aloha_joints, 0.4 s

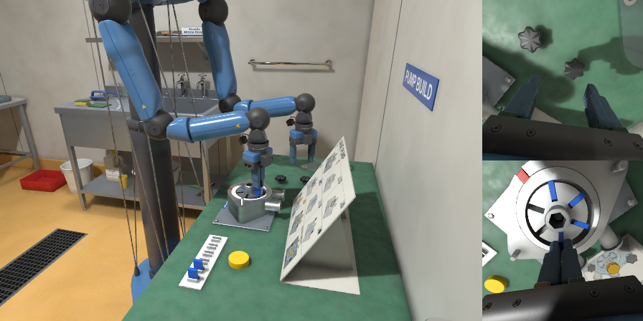R joints -32 11 90 0 -101 39, 439 8 113, 0 0 -100, 13 99 0, 7. L joints 10 4 99 0 -102 -46, 456 284 114, 0 0 -100, 58 81 0, 66. Torso joints 819. Base. Camera 995 -783 596, -57 72 -38, 79 62 -2
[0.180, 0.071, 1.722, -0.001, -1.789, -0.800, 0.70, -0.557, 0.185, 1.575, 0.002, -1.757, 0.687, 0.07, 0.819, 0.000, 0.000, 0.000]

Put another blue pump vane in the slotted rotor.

[0.180, 0.071, 1.723, -0.001, -1.789, -0.800, 0.70, -0.557, 0.183, 1.496, 0.002, -1.675, 0.686, 0.00, 0.819, 0.000, 0.000, 0.000]
